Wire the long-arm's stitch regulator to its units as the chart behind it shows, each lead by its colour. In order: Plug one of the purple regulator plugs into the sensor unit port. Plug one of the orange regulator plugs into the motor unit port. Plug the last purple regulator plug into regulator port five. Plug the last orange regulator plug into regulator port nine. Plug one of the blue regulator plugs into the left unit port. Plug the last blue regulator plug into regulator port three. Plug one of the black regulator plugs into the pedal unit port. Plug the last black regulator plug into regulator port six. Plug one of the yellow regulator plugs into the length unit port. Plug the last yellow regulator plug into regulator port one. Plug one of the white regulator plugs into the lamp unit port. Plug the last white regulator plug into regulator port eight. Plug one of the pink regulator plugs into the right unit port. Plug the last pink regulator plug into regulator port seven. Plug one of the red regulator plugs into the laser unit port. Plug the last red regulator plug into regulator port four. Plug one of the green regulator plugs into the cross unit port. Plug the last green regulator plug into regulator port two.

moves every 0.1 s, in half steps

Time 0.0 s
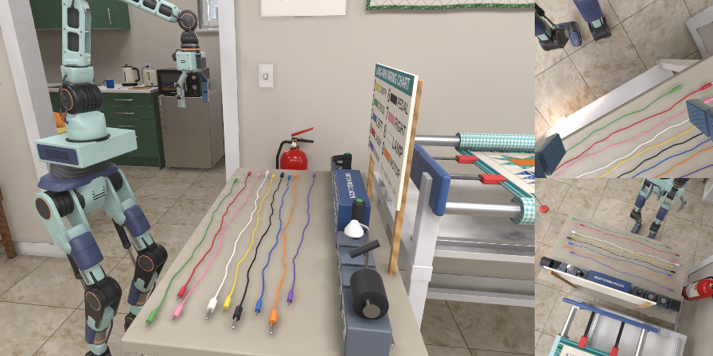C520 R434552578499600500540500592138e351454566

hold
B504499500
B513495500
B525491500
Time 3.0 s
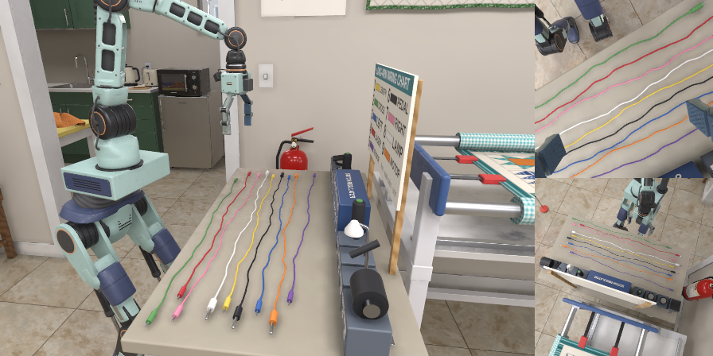C520 R476567539499600500539500592138e394468526

R501540502e500540500
R502542499e500540500
R499538498e500540500
R498538501e499540498
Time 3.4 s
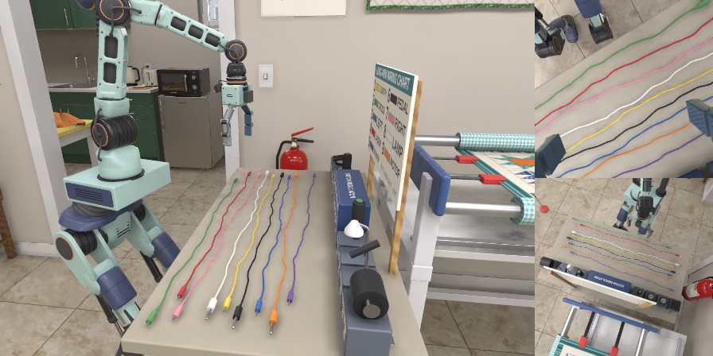C520 R476577539499600500539500592138e394477526

R500540500e500540500
R500540500e500540500
R500540500e500540500
R500538500e500540500
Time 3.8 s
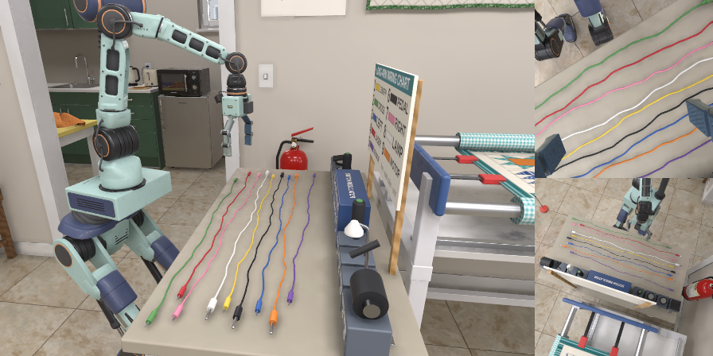C520 R476585539499600500539500592138e394486526

R501538502e500540500
R500538500e498540501
R500534500e497540503
R500524500e495536504
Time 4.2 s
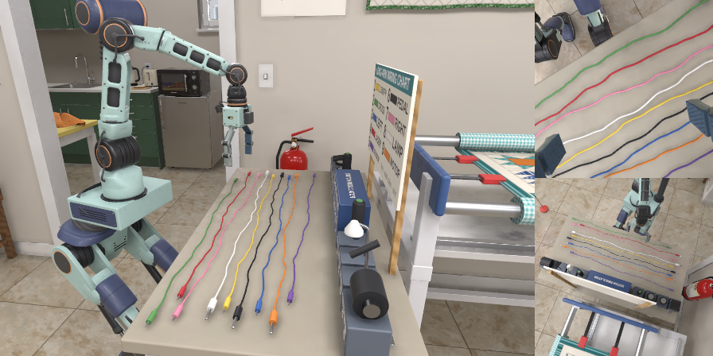C520 R476593539499600500539500592138e394494527

hold
hold
hold
hold
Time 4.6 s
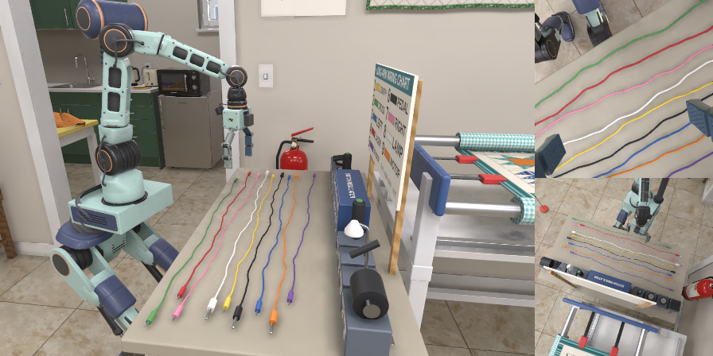C520 R476594539500600500539500592138e393497527

hold
R507500475497508500460
R517500446495516497460
R527504415490524495460
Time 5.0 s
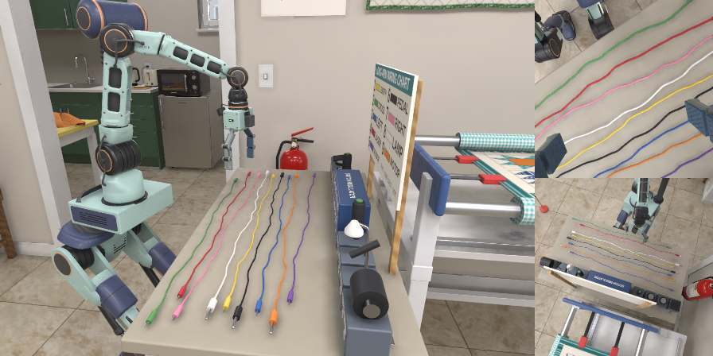C520 R478595533500600498545501590132e394497526

R534510396486532493460
R536516386485536492460
R535518388486536491460
R535518388485536492460
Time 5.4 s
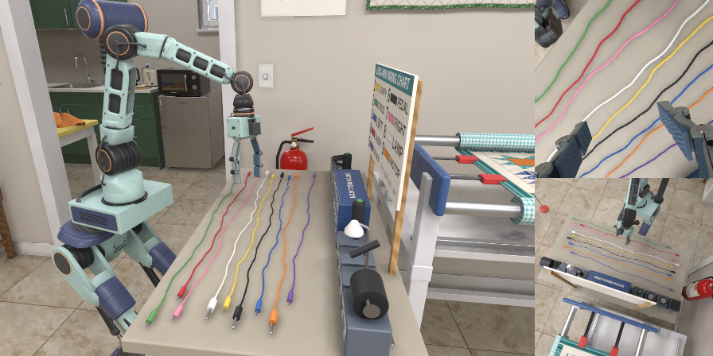C520 R485597510504599488566507575077e399498521

R536520386485536492460
R538520385485538492460
R536520386485538492472
R536520389484536490500
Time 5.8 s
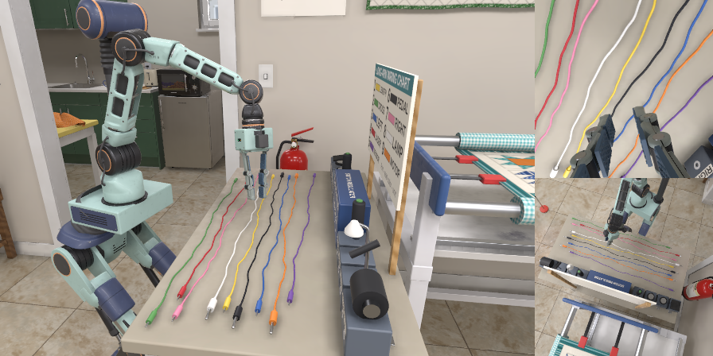C520 R493602485503597477584509553021e409502513

R538520388484536490500
R538520388485536492500e551534461
R539522387485538492500
R538522388484536490500
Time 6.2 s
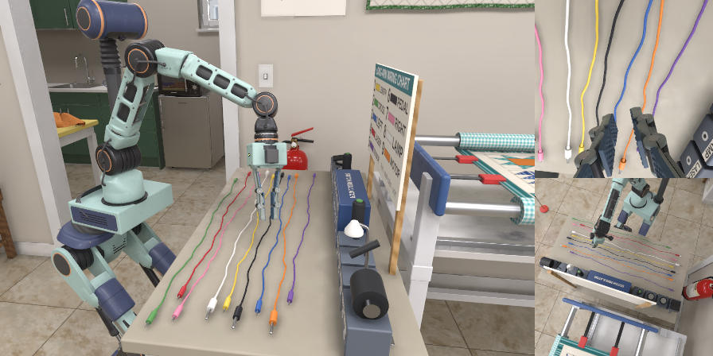C520 R501606461501594466596509526020e420510505

R537522391484536490500
R539522389485536492500
R539524392485536492500
R535526400485534492500
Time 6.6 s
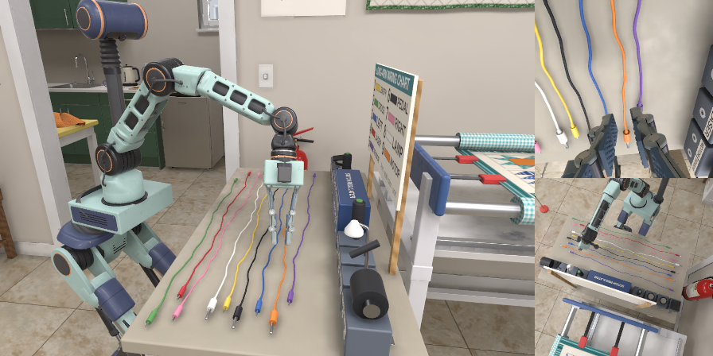C520 R508611440496591458600506502020e434522498

R532526411485528492500
R524522436489520494500
R515518463493512495500
R508512482496506498500
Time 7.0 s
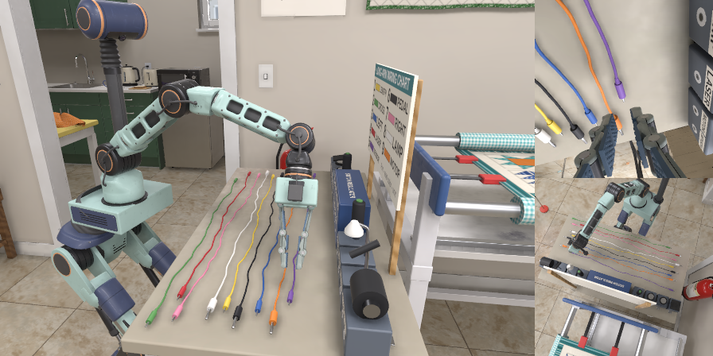C520 R514616423491587452598501482020e443535493

hold
hold
hold
R498516494
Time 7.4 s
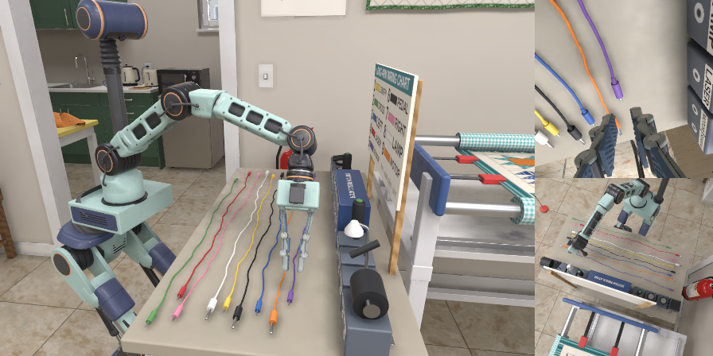C520 R514617422490587451598500481020e444536493

R494532490
R492552491
R496562495499498498500e502514487
R499554498e504514489
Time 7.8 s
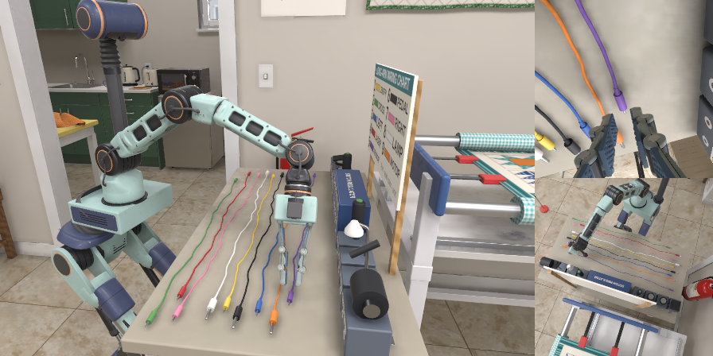C520 R513627420491586451598500481020e444538491

R499536498e505510496
R500522500
R501514502
hold
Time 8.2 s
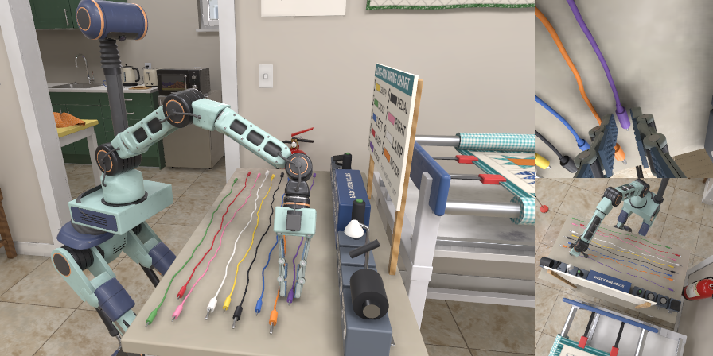C520 R513633420491586450598500482020e445540491

hold
R500500500500500500479
hold
hold
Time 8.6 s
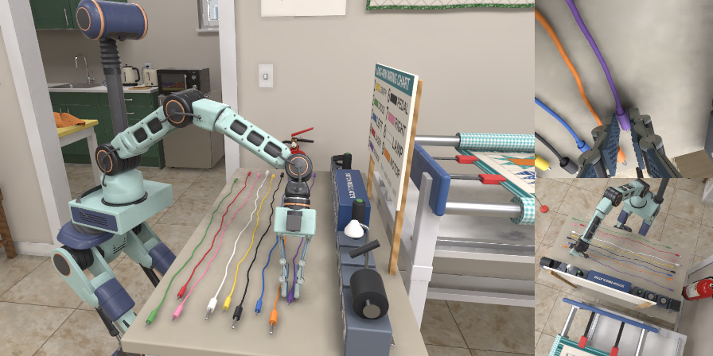C520 R513633420491586450598500482012e445540491

hold
hold
hold
hold
hold
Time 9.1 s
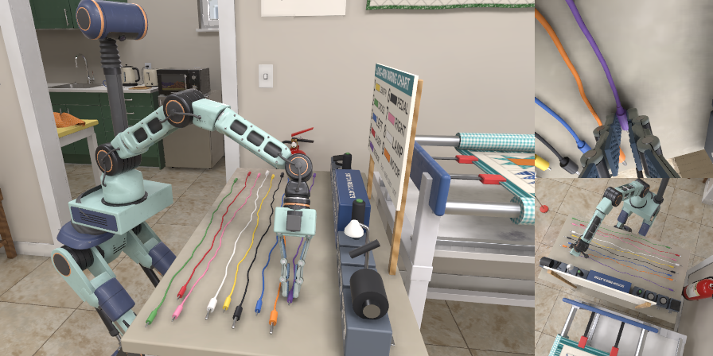C520 R513633420491586450598500482011e445540491

R497476500500496500500
R497452500498488504500
R495450497495472507500
R493464492492456512500
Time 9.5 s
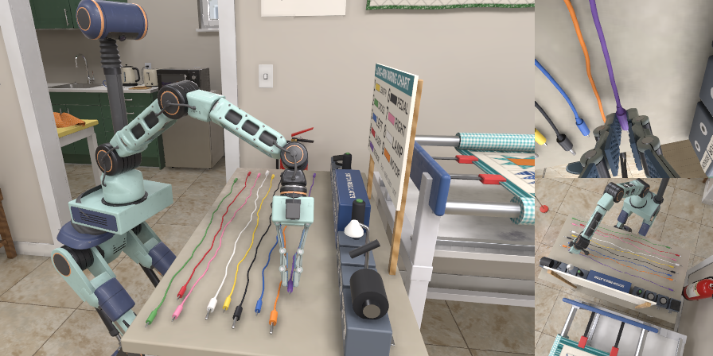C520 R512625420496585447600503497011e442535492

R494470484491448514500
R497476476491448514500
R502484469491448514500
R504488465491448514500
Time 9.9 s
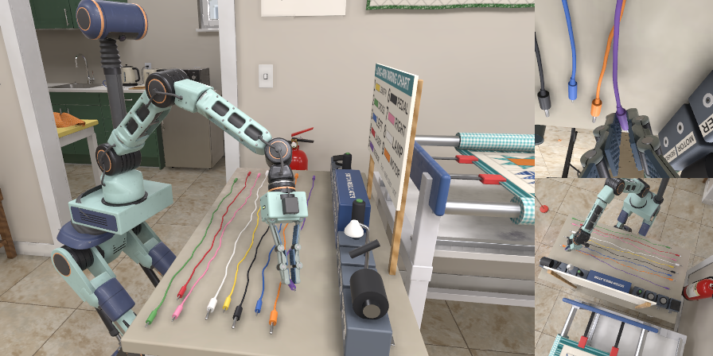C520 R512620414510581442592514535011e435527492

R505492464491448514500
R506496461491448514500
R507498459491448514500e466498461
R509498458491446514500
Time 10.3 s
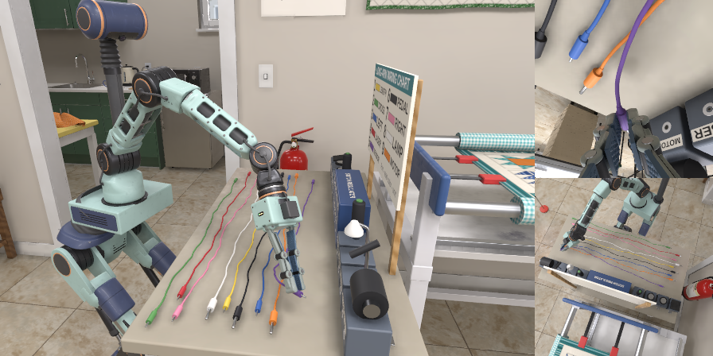C520 R514619406524579443570526566011e429526486

R509502455491446514500
R512504455491448514500
R513506457491448514500
R513510457491448514500
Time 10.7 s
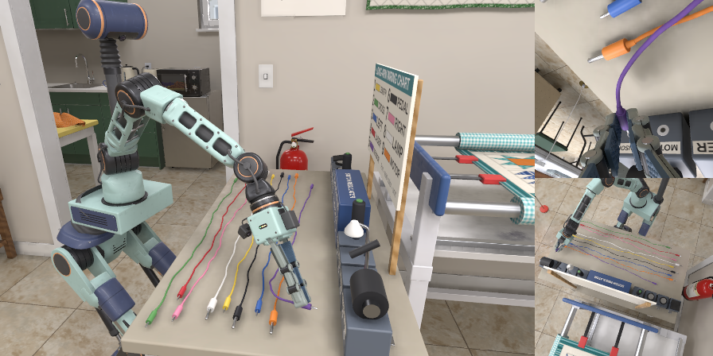C520 R516620396537578450536537586011e422530474

R513518460492452512500
R515526466492460509500
R514532477494476505500
R512534490498492501500
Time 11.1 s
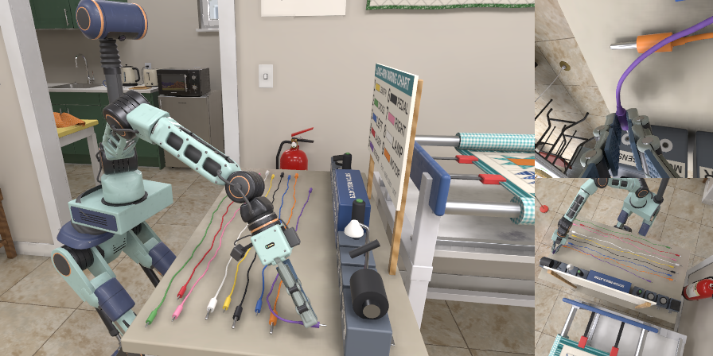C520 R519626390544579457513542590011e418540463

R506524498
hold
hold
hold
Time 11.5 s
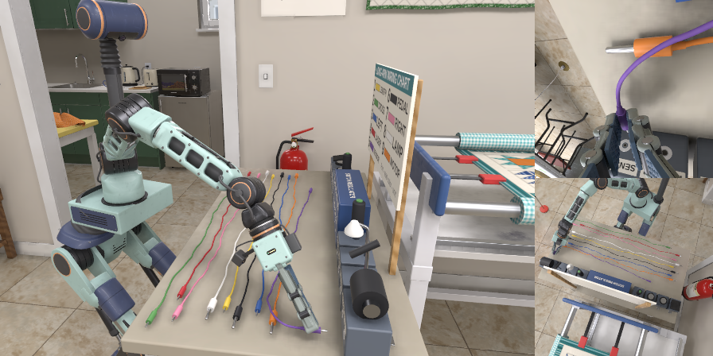C520 R520629390544579457513542590011e419541463

R510496494500498500500
R519492486
R524494485500498500500
R524494487
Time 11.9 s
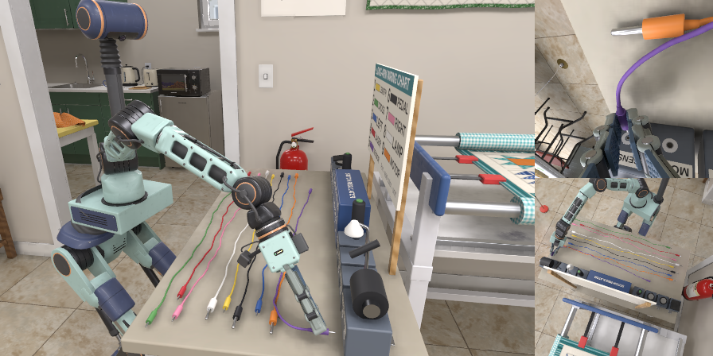C520 R523627388544579458511542590011e421545461

R520496493
R516498497
R514500498
R511500498
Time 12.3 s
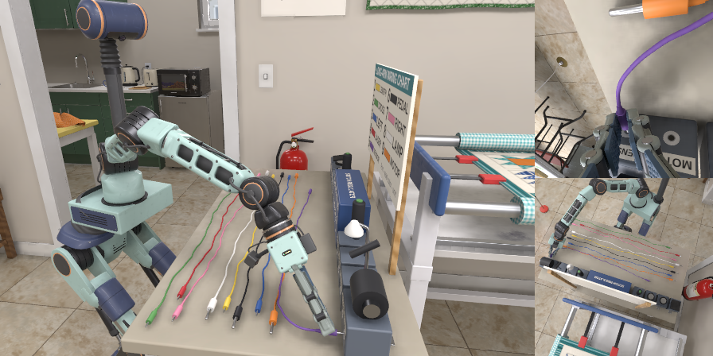C520 R527627386544579458511542590011e424549461

R509500498
hold
hold
hold
R511498501
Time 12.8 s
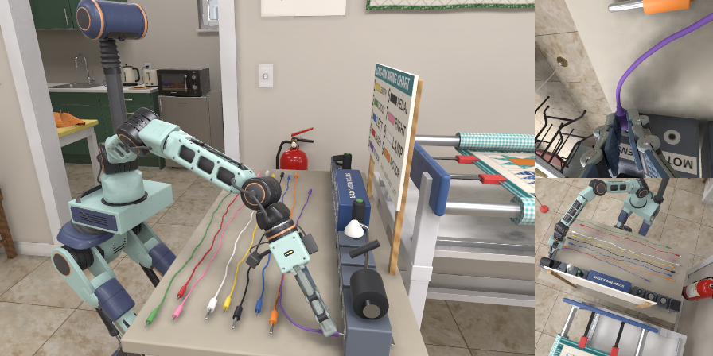C520 R528627386544579457511542590011e425550461

R521498500499498498500
R527498500
R530496501499498496500
hold
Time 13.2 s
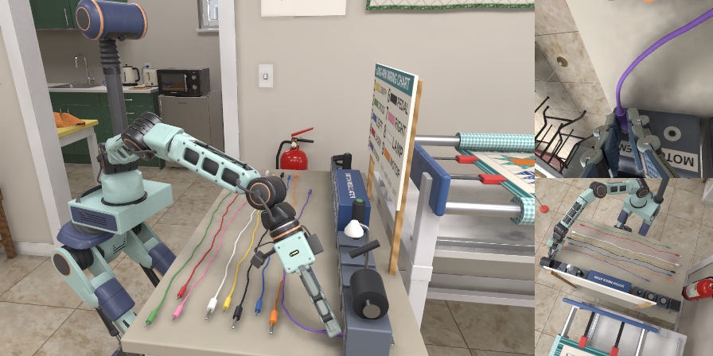C520 R530627386543579457511542590011e428553462

R521496503
hold
hold
R508496503499498496500
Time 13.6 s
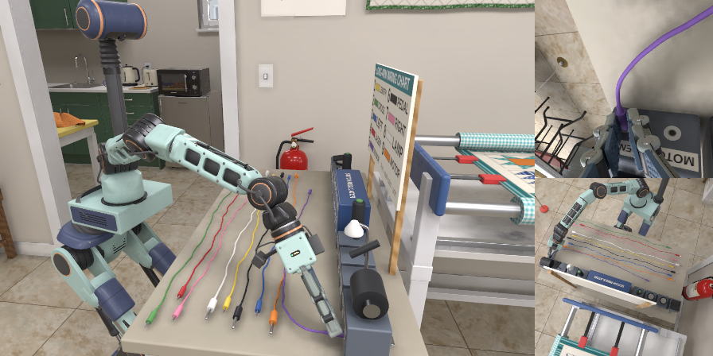C520 R530627386543579457511542590011e428553462

R498498501
R497498503500498497500
R497498503
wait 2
R500498500500500500500
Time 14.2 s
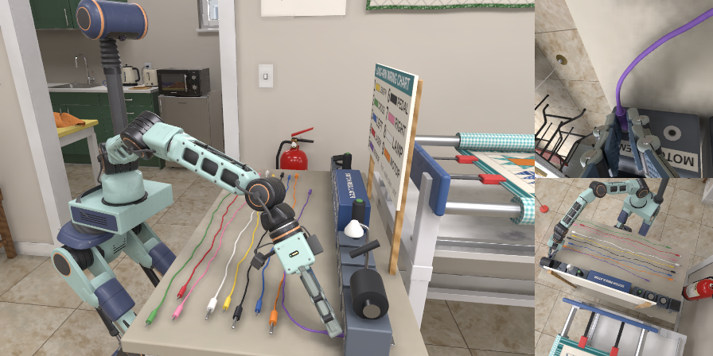C520 R530627386545579457511543590011e427552462

hold
hold
hold
R497498500500500500510
hold
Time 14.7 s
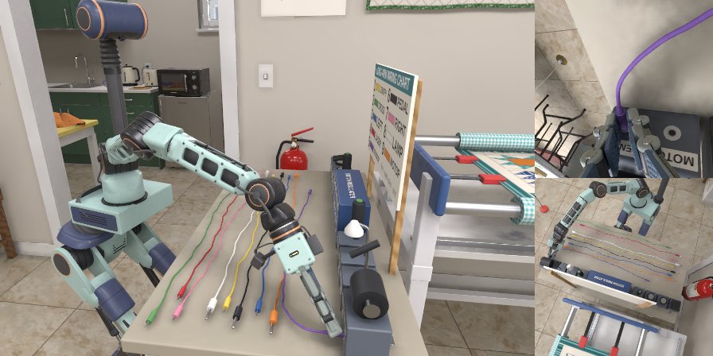C520 R530627386544579457511542590011e427552462

hold
R500502500
hold
hold
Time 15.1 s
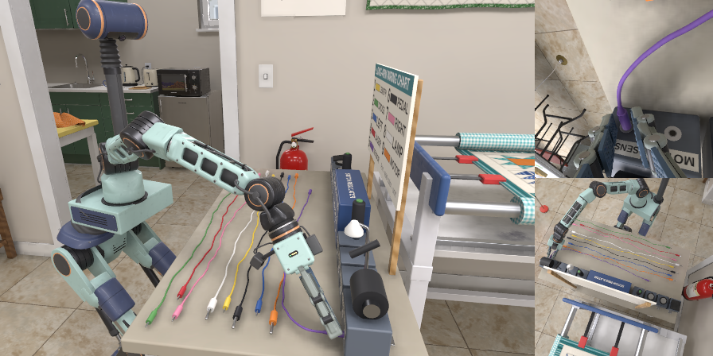C520 R530627386544579457511543590021e426552462

hold
hold
hold
R501500502
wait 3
R489482509502508499500
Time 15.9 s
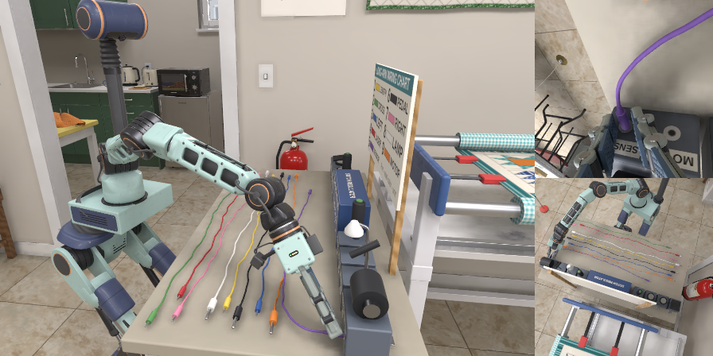C520 R530627386544579457511543590021e427552462

R480466517505518496500
R477460522506534492500
R474474522509548489500
R474480522511554485500
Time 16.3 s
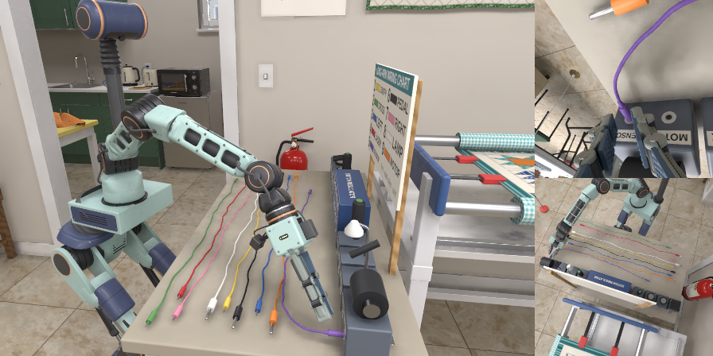C520 R525620390538578451534537586021e427541469

R470482521511554485503
R469486522511554488500
R469490522511554488500
R467494520511556485500
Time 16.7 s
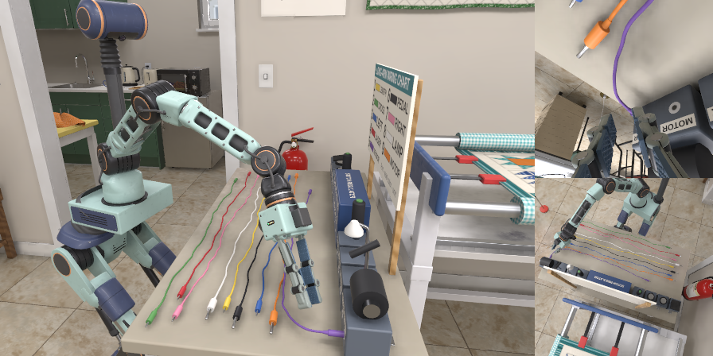C520 R520617394527579445566527570024e430534478

R466498522511556485500
R467500523511556488500e514496519
R466500522511554488500
R466504522511554485500
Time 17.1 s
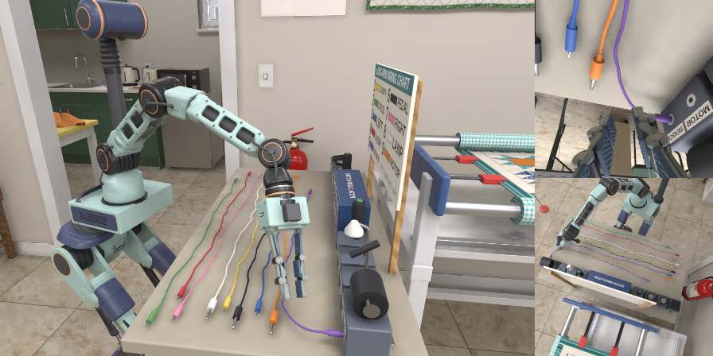C520 R511617399510582443593513534024e433532483

R466504522509554486500
R467506520509550489500
R472510516509544489500
R481512511508534491500
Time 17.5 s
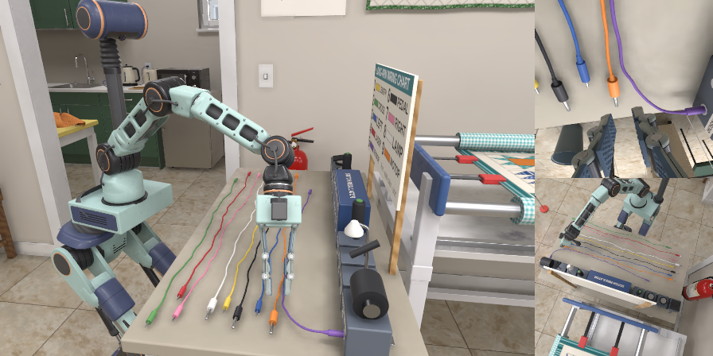C520 R504618403497585448600502498024e435532485

R488512508506522495500
R494508502502510499500
R498502501500504500500
hold
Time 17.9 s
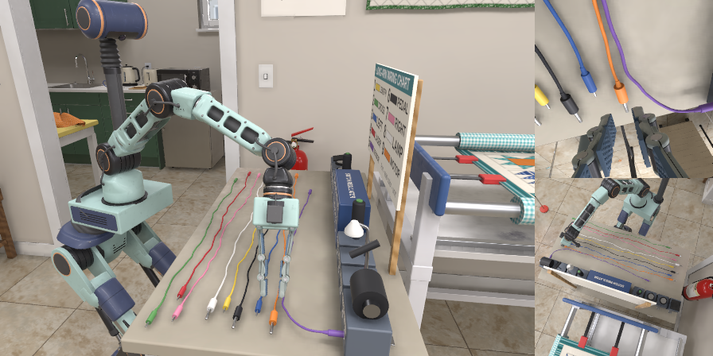C520 R503620404494587450599500487024e436533485

hold
R502512496500500497500
R501526492499500496500
R499542493499498493500
